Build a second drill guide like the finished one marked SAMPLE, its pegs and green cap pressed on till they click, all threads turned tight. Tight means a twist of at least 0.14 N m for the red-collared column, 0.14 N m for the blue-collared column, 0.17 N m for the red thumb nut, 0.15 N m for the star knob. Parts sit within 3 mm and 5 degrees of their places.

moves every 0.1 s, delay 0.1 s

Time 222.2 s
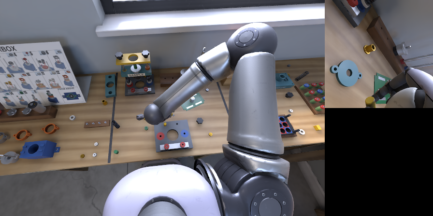C563 R508637315525597494526500597004t513527604i513550606m505537557r492535550e544545309 E494563

R500496525504478518500e554498485
R500496525503478519500
R501496523501477519500
R502497520500476520500
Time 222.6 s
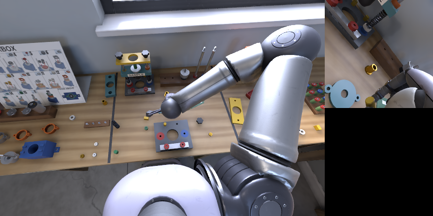C563 R507636324506600501502499600004t513527604i513550606m505537557r492535550e559543305 E494563

R504498511498475521500
R506499501497475521500
R508499492496475521500
R508500485495475520500
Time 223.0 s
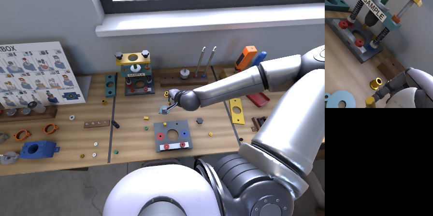C563 R508635327483599497476499597004t513527604i513550606m505537557r492535550e577546296 E494563

R508500482493475520500
R508501481492475519500
R508501482490476519500
R507501482489476518500
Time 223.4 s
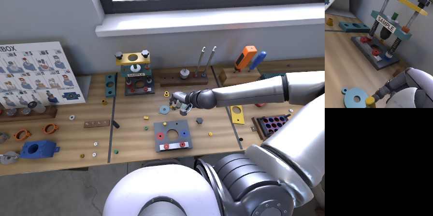C563 R510635322466592483451497587004t513527604i513550606m505537557r492535550e589549286 E494563

R507502483487476517500t500505499i501494498
R507502483487475516500i501493498
R508503482486475515500i501494498
R507504482485475514500t500505499i501496499
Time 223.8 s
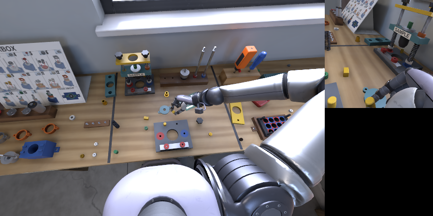C563 R512636316457581461430497571004t513527604i513549606m505537557r492535550e588547286 E494563

R507507481484476513500
R506510482483477511500e477516528
R505513484485480509500e477520527
R503514487488483507500
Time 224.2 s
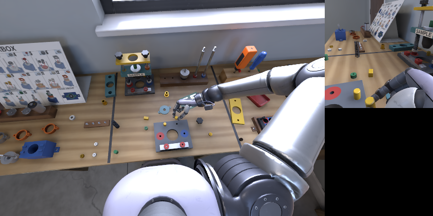C563 R515638309460567437414497551004t512527604i514550606m505537557r492535550e582551293 E494563

R501510491492489505500
hold
hold
hold
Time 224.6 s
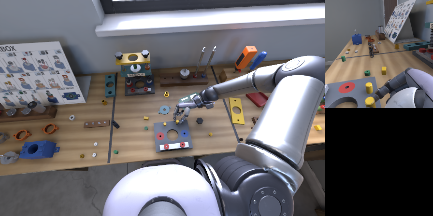C563 R516641306464558427409496541004t512527604i514550606m505537557r492535550e577556299 E494563

R499500499
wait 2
R500501500500500498500
hold
R500502500499500497500
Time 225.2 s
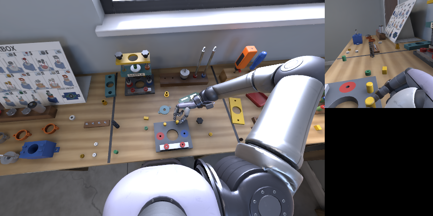C563 R516641306465558427409496541004t512527604i514550606m505537557r492535550e577556300 E494563

R500503500499500497500
R500503500
R500502500500500498500
Rt501505498i500495498
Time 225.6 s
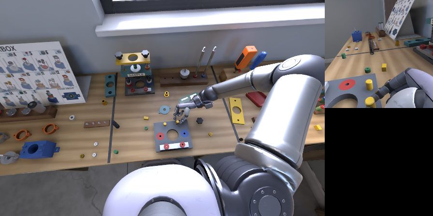C563 R516642306466559426409499541004t512527604i514550606m505537557r492535550e576556300 E494563

hold
R499499499
hold
hold
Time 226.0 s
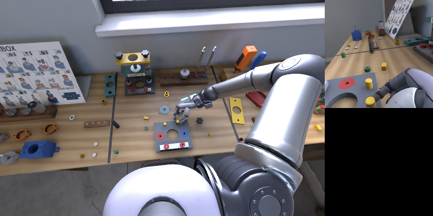C563 R516642306467559426409500541004t513527604i513550605m505537557r492535550e576556300 E494563

R499499499
R498499498
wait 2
R499500499
R499501499
R499502499
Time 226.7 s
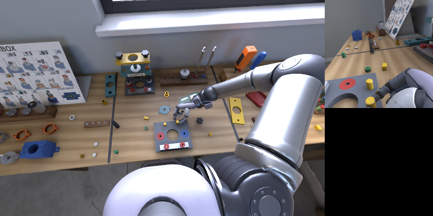C563 R516642306467559426409500541004t513527604i513550605m505537557r492535550e576555300 E494563

R499502500
R499502500
R499502500
R499502499
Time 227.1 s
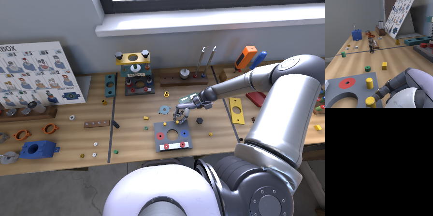C563 R516643306467559426409500541004t513527604i513550605m505537557r492535550e576556301 E494563

R500502499
hold
Rt501506499i501494499m500500499
Rt500507498i501493498r500500499
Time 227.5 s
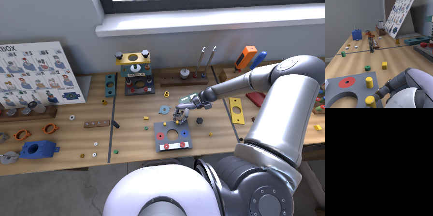C563 R516644306467559426409500541003t513527604i513550605m505537557r492535550e576557301 E494563

Rt500508498i501491497m500500498r500500498
R499501499t500509497i502490496m500500498
Rt500510497i502489496m500500498r500501498
Rt500512496i502488495
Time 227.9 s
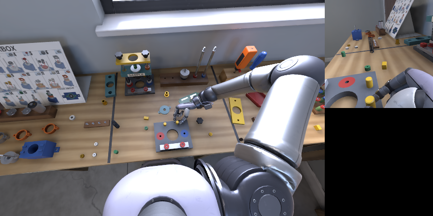C563 R516644306467559426409500541003t514528604i513549605m505537555r492535548e576557301 E494563

R499501500t500514496i502487495m500501498
hold
R500501501
R500501500i502487495
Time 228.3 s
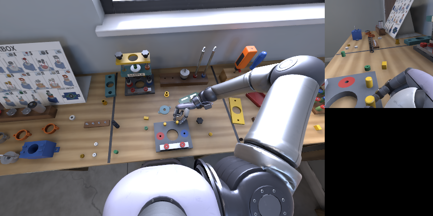C563 R516644306467559426409500541003t514528604i514549605m505538553r492536547e576557301 E494563

hold
R500501498
hold
hold
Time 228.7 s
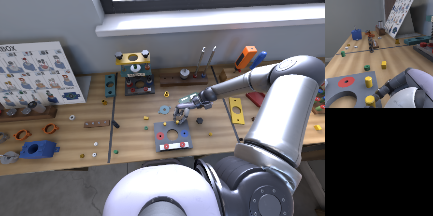C563 R516644306467559426409500541003t514528604i514549605m505538552r492536547e576557301 E494563

R499502498
hold
hold
R498502499
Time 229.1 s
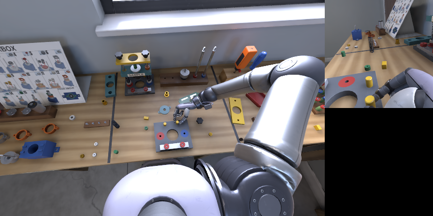C563 R516644306467559426409500541003t514528604i514549605m505538552r492536547e576557301 E494563

hold
hold
hold
R499502500
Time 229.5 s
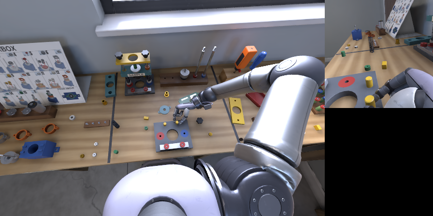C563 R516644306467559426409500541003t515528604i514549605m505538552r492536547e576557301 E494563

R500502500
Rt498514495
R500502499
hold
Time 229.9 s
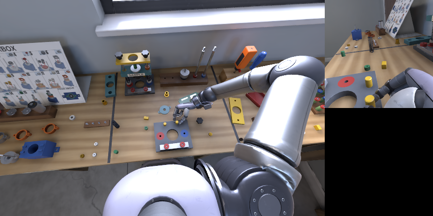C563 R516644306467559426409500541003t515528604i514549605m505538552r492536547e575557301 E494563

hold
Rt498520492i503481492
R501502499t498521491i503479491
hold
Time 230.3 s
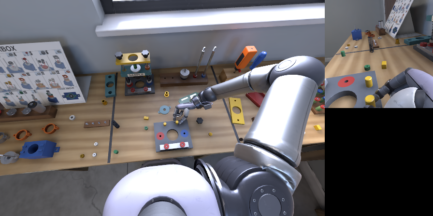C563 R516644306467559426409500541002t515528604i514549605m505538552r492536547e575557301 E494563

hold
Ri502478490
R499503499
hold
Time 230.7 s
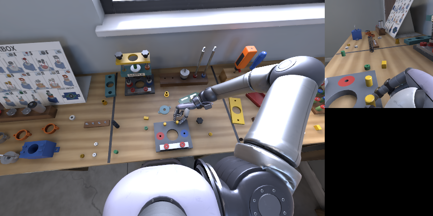C563 R516644306467559426409500541002t514529604i515549606m505538552r492536547e576557301 E494563

R499504499
R500505499
hold
R499504499
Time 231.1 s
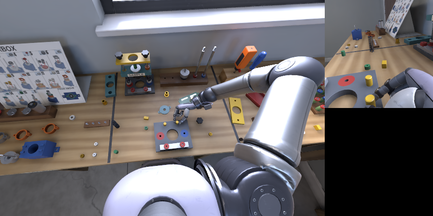C563 R516645306467559426409500541002t514529604i515549606m505538552r492536547e575558301 E494563

hold
hold
Rt500524489i503474486
Rt502534481i506465477m500500501
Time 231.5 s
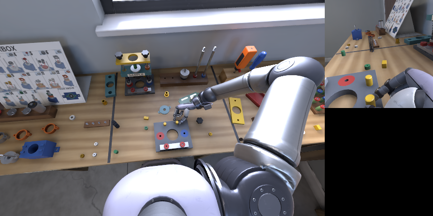C563 R516645306467559426409500541002t514529604i515549606m505538552r492536547e575558301 E494563

R500503499t503535479i507464475
Rt503536479i507463475
R500504499
hold
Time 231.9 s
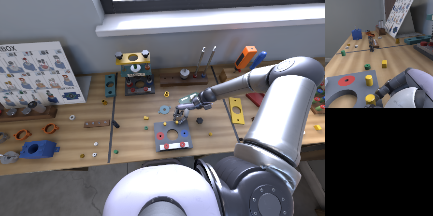C563 R516645306467559426409500541001t514530603i514549605m505538553r492536547e576558301 E494563

R500505498
R499505498
hold
hold
